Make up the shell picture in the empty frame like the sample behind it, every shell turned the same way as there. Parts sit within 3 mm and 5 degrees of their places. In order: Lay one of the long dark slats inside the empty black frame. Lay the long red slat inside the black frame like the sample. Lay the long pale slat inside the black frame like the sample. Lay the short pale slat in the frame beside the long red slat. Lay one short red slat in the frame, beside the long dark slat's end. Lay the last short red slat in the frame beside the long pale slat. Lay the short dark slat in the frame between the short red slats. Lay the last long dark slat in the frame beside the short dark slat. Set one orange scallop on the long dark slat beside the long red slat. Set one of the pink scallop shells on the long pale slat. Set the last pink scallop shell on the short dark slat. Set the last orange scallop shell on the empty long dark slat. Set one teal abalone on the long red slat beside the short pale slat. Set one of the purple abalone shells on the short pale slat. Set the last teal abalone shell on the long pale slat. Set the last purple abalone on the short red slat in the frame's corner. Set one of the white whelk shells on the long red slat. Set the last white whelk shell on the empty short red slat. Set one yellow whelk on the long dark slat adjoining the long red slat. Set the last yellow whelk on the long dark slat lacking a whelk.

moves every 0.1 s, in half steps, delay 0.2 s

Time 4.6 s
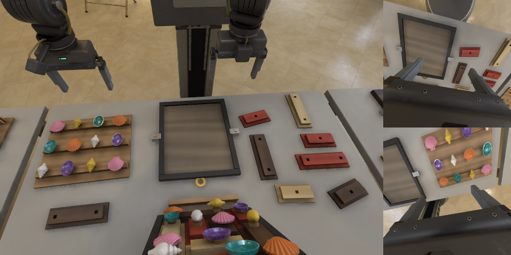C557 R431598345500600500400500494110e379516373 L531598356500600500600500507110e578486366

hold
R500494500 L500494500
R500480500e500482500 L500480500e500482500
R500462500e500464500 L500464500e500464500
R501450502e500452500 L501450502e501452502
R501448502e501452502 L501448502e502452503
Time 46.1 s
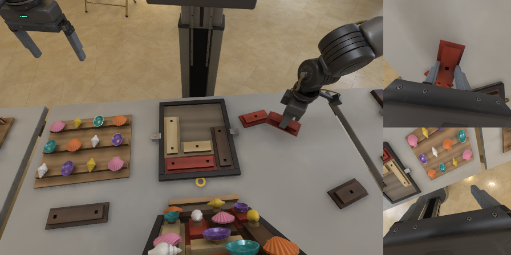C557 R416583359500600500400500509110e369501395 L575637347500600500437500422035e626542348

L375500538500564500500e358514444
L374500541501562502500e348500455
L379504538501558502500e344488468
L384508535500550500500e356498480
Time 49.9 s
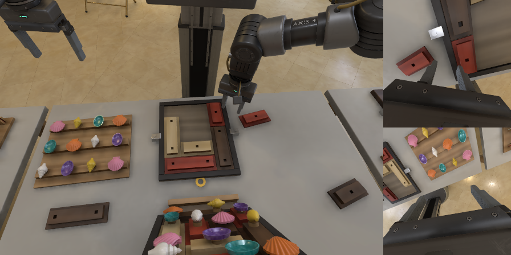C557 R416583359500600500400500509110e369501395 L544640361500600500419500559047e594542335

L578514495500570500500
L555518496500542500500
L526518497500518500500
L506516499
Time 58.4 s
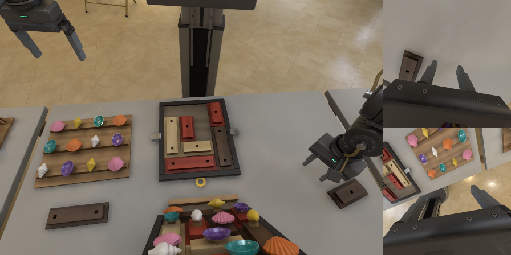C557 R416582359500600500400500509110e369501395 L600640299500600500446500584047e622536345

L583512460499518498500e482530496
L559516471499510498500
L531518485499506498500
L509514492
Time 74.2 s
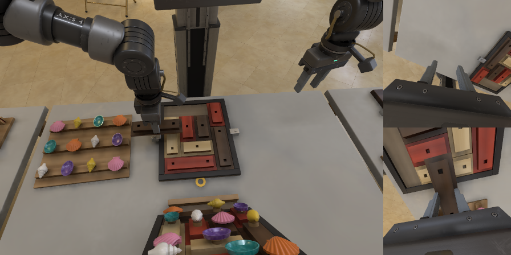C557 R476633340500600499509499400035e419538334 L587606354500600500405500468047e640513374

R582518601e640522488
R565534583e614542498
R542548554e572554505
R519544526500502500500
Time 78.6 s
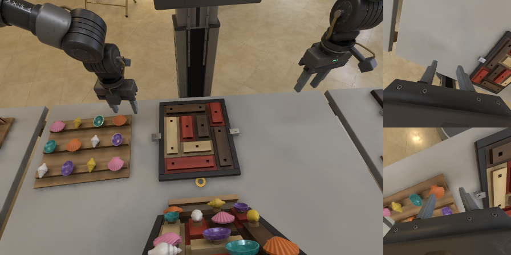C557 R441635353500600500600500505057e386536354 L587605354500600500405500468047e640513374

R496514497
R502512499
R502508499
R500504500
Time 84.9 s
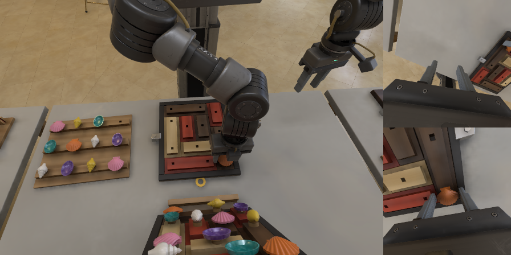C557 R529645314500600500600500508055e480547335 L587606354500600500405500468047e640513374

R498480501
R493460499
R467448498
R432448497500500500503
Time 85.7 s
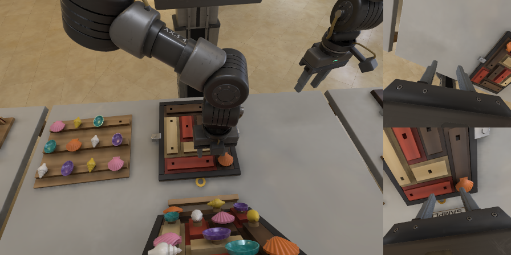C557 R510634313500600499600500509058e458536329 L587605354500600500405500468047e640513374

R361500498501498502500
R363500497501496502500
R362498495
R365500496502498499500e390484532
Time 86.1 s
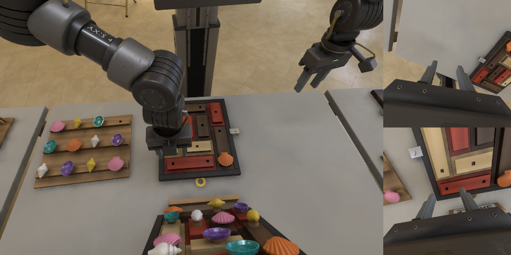C557 R484634312500600499600500510058e437535330 L587606354500600500405500468047e640513374

R363502497
R368502498500498500500
R395504497
R423510498
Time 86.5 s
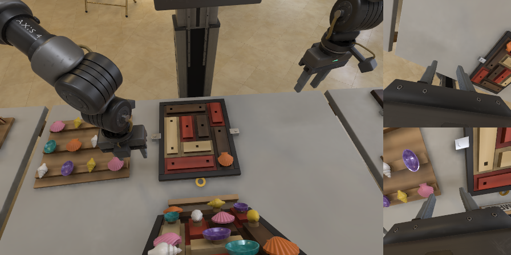C557 R452634311500600500599500512058e408532339 L587605354500600500405500468047e640513374

R458514499
R486514499
R502512499
R503510501
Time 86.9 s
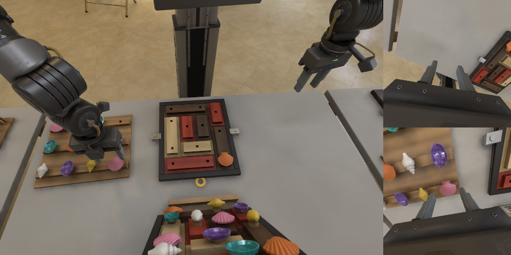C557 R441636310500600500599500512058e401534343 L587605354500600500405500468047e640513374

hold
R500502500
hold
hold
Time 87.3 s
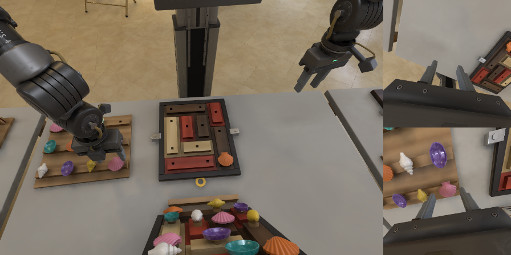C557 R442638310500600500599500512058e402534342 L587605354500600500405500468047e640513374

hold
R500520500
R500538500
R500542500
R502532499
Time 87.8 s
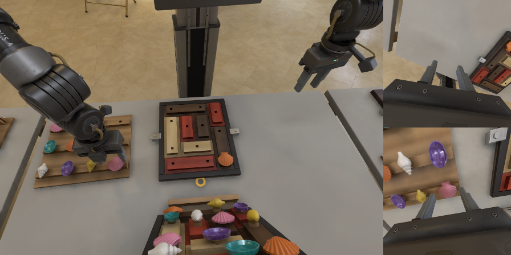C557 R442642310500600500599500512058e403537342 L587605354500600500405500468047e640513374

R500520500
R500508500500502500487
hold
R501500502500500500500
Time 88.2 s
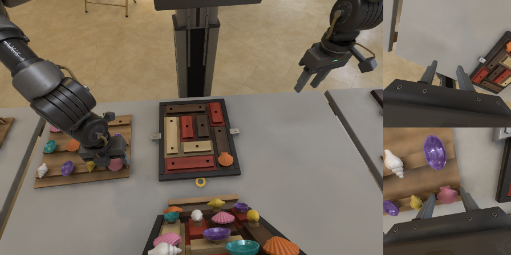C557 R442646310500600500599500512058e404540341 L587606354500600500405500468047e640513374

R500500500
R500498500
R500494500
R500484500
R501460502500504500500e496468500
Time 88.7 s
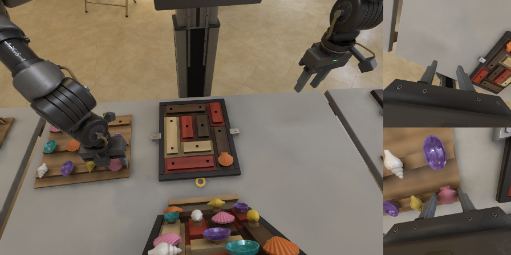C557 R442646310500600500599500511049e404540341 L587606354500600500405500468047e640513374

R508440502500514500500
R539440512500546500500
R573452523500578500500
R591470527501596502500
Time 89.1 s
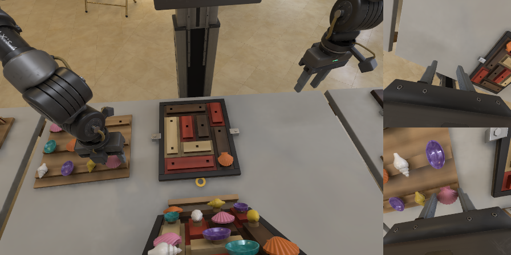C557 R443639310500600500600500507049e403535342 L587605354500600500405500468047e640513374

R593486526503600501500
R591498527500604500500e557514475
R589502528500604500500
R595506529500604500500
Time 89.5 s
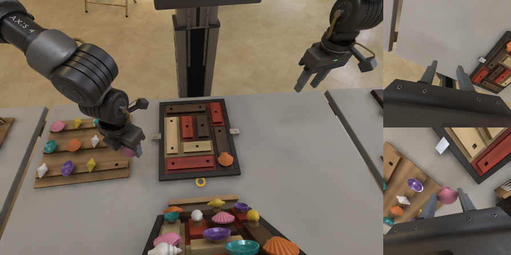C557 R461632316500600500580500440049e413536336 L588606354500600500405500468047e640512374

R595512529500596500500e578520475
R582520523499572498500e575506478
R558530518500544500500
R531530510502522499500
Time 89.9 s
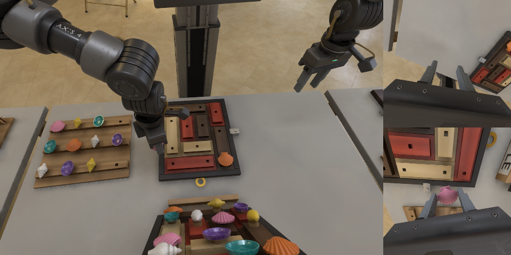C557 R481634322500600500522500402049e429539332 L587606354500600500405500468047e640513374

R507528505
R499516498
R500510500
R501506502
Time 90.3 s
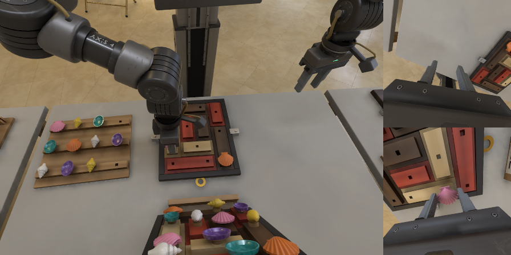C557 R486640324500600501508501400049e433543331 L587605354500600500405500468047e640513374

hold
hold
hold
hold
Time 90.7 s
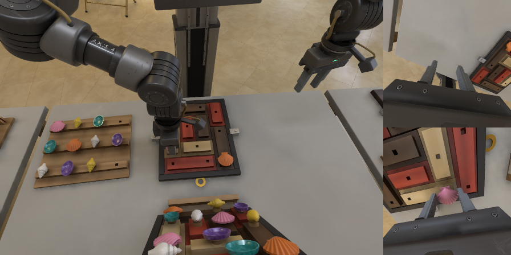C557 R487641324500600500508500400049e433544331 L588606354500600500405500468047e640513374

hold
hold
R500502500498502501500
R499504498498504501500
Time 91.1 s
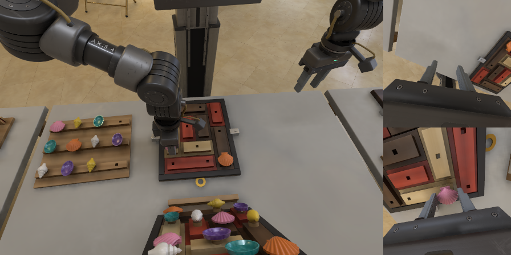C557 R486641324500600500508500400049e433544331 L587606354500600500405500468047e640513374

R498508501500504500500
R498510501
R500512500
R500510500
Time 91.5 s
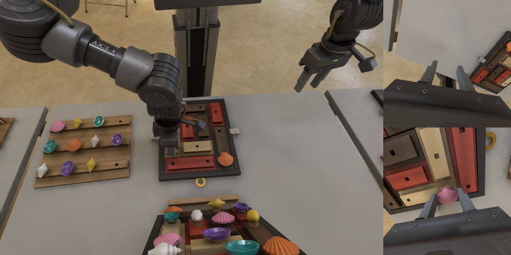C557 R486642324500600500506500400049e434544331 L587606354500600500405500468047e640513374

R500506500
hold
hold
hold
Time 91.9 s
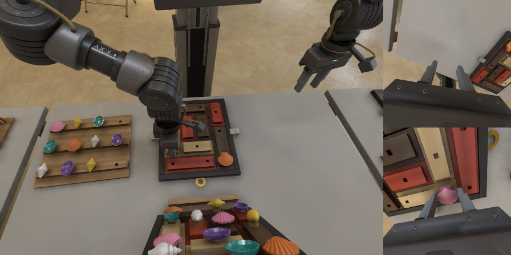C557 R486644324500600500506500400049e434546331 L587606354500600500405500468047e640513374

R500504500
R500508500
R500508500
R500504500500500500510
R500502500500500500506
hold
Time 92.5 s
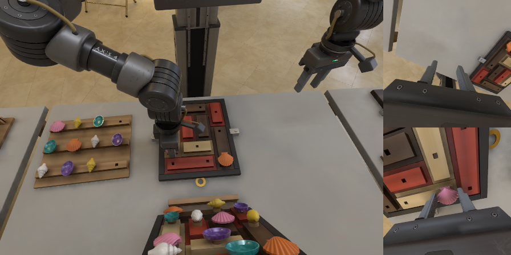C557 R486645324500600500506500400049e434547331 L587606354500600500405500468047e640513374

hold
R500496500
R499482503
R497466502
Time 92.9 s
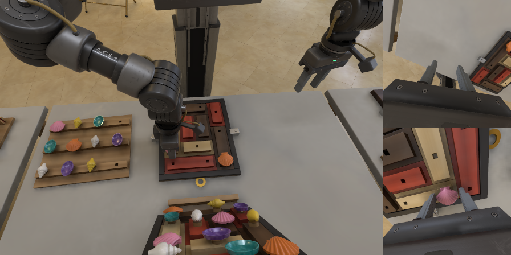C557 R486645324500600500505500400055e434547331 L587606354500600500405500468047e640513374

R475450505
R449444511
R414460519500498500500
R386482525e393478535
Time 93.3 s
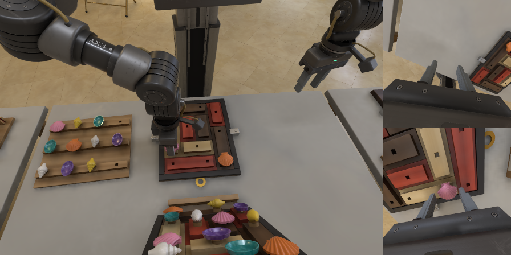C557 R483637324500600500505500400055e427541332 L588606354500600500405500468047e640513374

R373496528500498500500e384486547
R375500527500498500500e385490556
R376502529502496499500e388494566
R378498528e394494573
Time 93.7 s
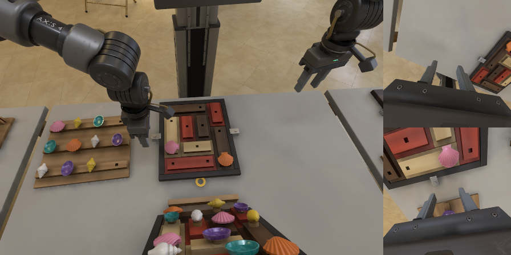C557 R460634329500600500507500400055e404537341 L587605354500600500405500468047e640513374

R375498527500498500500e399494582
R373500528e405494588
R375500527500498500500
R375500527500496500500
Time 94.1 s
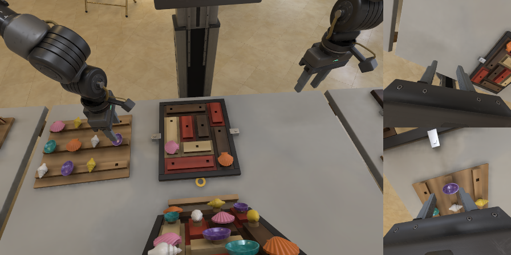C557 R437633334500600500509500400055e387536353 L588605354500600500405500468047e640512374

R377498526
R378500528501498502500
R380502527501498502500
R386504525
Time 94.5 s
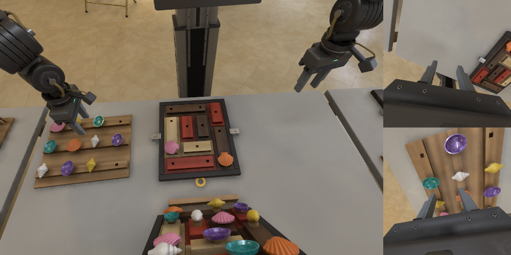C557 R408634340501600500511500401055e367536379 L587605354500600500405500468047e640513374

R408506520
R433508515
R465512508
R489514501
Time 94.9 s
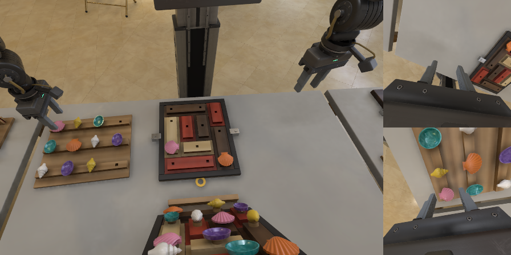C557 R386634345500600500512500401055e361537392 L587605354500600500405500468047e640513374

R500512500
R502510499
hold
R500502500
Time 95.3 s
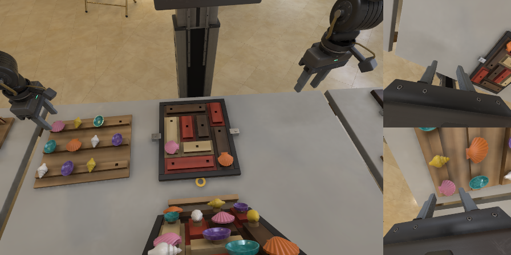C557 R383637345500600500512500401055e361537392 L587606354500600500405500468047e640513374

hold
hold
R500520500500498500500
R500538500
R500542500e507504480
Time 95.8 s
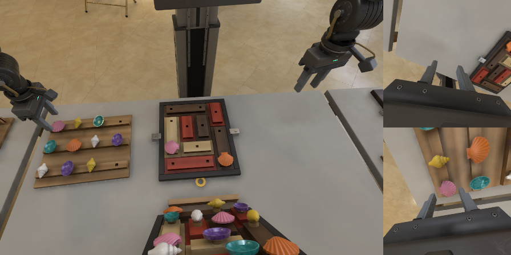C557 R383638345500600500512500401055e361537392 L587605354500600500405500468047e640513374

R502534499
R502520499
R501508502498500501488
hold
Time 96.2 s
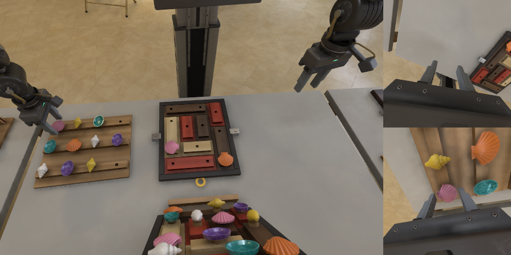C557 R383646345500600500512500401055e363539388 L587605354500600500405500468047e640513374

hold
hold
hold
R500492500
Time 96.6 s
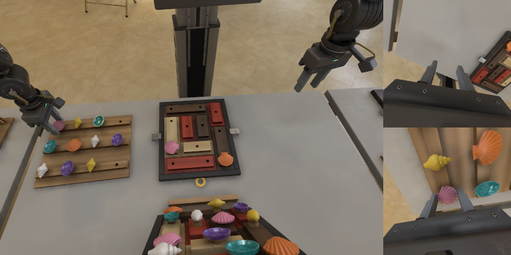C557 R383646345500600500512500401047e362539388 L587605354500600500405500468047e640513374

R500482500
R500462500
R509444500
R548438500
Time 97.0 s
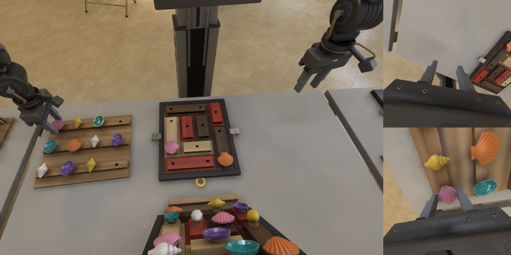C557 R383644345500600500512500401047e362538389 L587606354500600500405500468047e640513374

R591448502502500499500
R619470499
R632488499502502499500e537494415
R636498501e551492400
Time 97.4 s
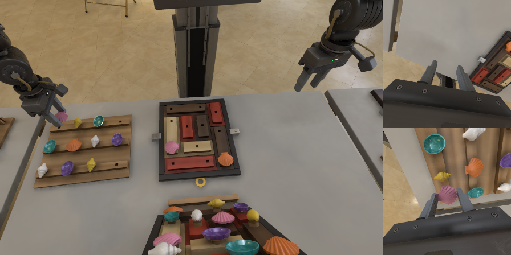C557 R399632345500600499512500401047e363536386 L587605354500600500405500468047e640513374

R633498501500502500500
R636500501
R636500501
R636500501
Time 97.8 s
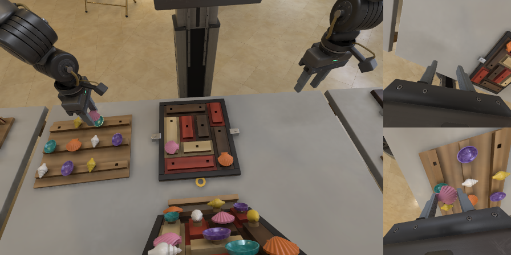C557 R427632346499600500511500401047e377535364 L587605354500600500405500468047e640513374

R636500501502502499500e615504398
R636500501e629502407
R636500501500502500500e637504418
R634500502499502498500e636510435
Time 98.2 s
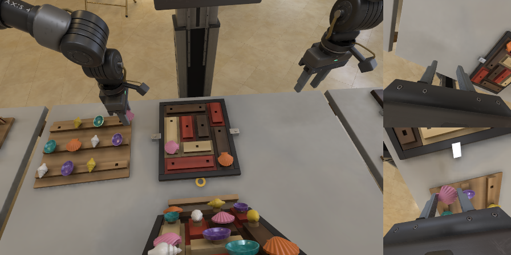C557 R455632346500600500510500401047e401537343 L587605354500600500405500468047e640513374

R633498501499502498500e639508449
R633498501e644486458
R633500501500502500500e651482470
R632504502e640494483
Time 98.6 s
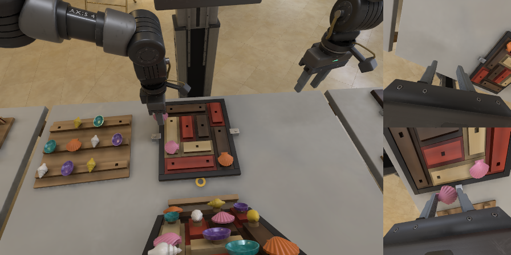C557 R483632346500600500509500400047e431537331 L587605354500600500405500468047e640513374

R625510501e626508496
R597522501
R563530501
R530532499
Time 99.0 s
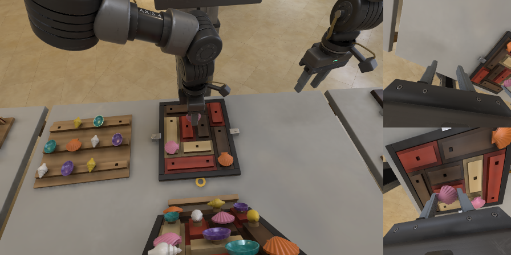C557 R509634347499600500508500400047e458538329 L588606354500600500405500468047e640513374

R509528500499500498500
R497518499
R497510499
hold
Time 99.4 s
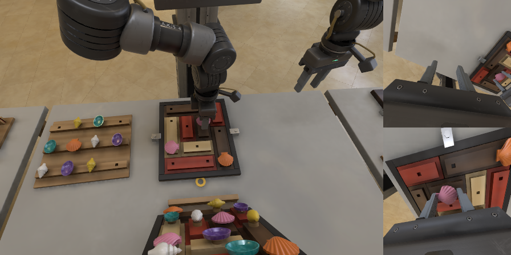C557 R513640347500600500508500400047e462542330 L587605354500600500405500468047e640513374

hold
hold
R498500501
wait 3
R500504500
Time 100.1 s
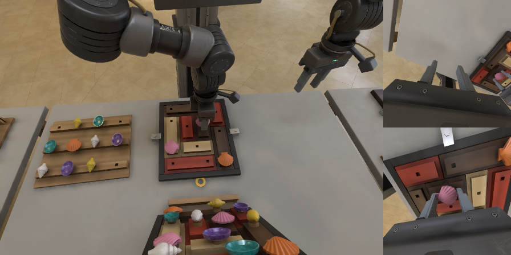C557 R512641347500600500508500400047e461543330 L587606354500600500405500468047e640513374

R500506500
R501508502
R501510502
R500510500
R500510500
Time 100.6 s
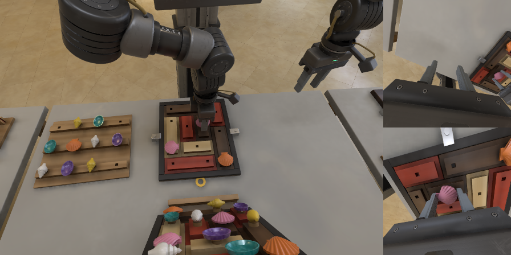C557 R512642347500600500508500400047e462545330 L587606354500600500405500468047e640513374

hold
hold
R500500500
hold
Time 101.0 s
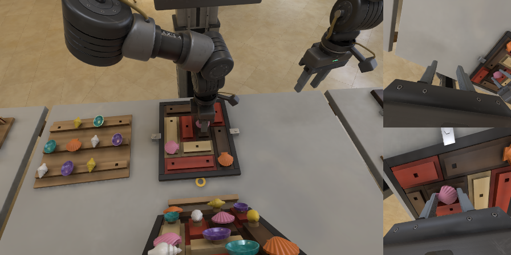C557 R512644347500600500508500400047e462546331 L587606354500600500405500468047e640513374

hold
R500504500
R500508500
R498508501
R498504501500500500510
R500502500500500500506
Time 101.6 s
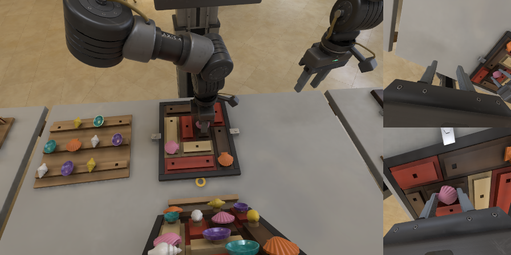C557 R512645347500600500508500400047e462546331 L587606354500600500405500468047e640513374

hold
hold
hold
hold
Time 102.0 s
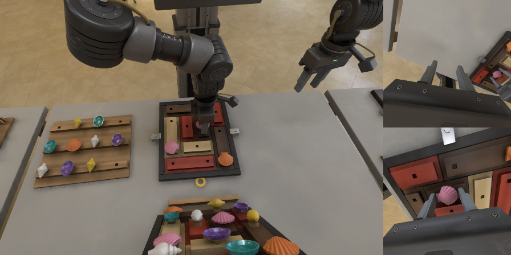C557 R512645347500600500508500400053e462547331 L587606354500600500405500468047e640513374

R498496501
R498482501
R495464498500502500500
R472448495500510500500
R442444491500520500505
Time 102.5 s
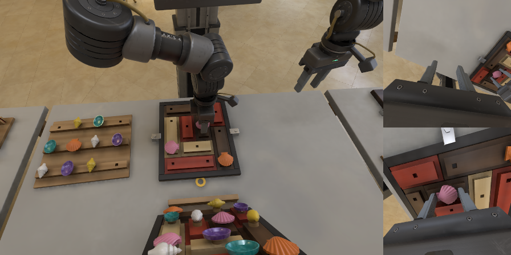C557 R512643347500600500508500400053e461544330 L587606354500600500405500468047e640513374

R406462484500534500500e406462496
R382484477500544500500
R370496477500550500500
R368500478500554500500
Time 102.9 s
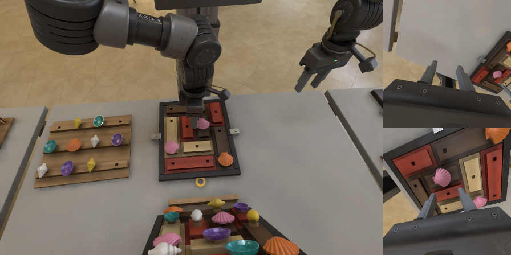C557 R501634345500600499494499400053e449538329 L588606354500600500405500468047e640513374

R371500479500558500500
R371500479500560500500e368492547
R370500477500560500500e376492556
R370500477500560500500e381494565
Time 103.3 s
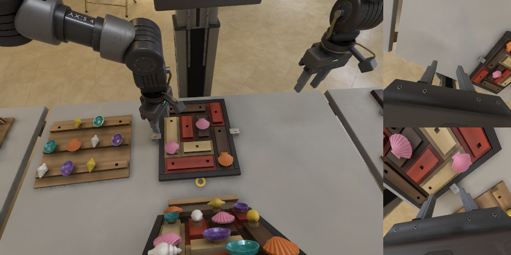C557 R474634340500600499456500410058e420537334 L587605354500600500405500468047e640513374

R368502478501560502500e388494570
R370500477500560500500e402492574
R370500477500558500500
R370500477500554500500
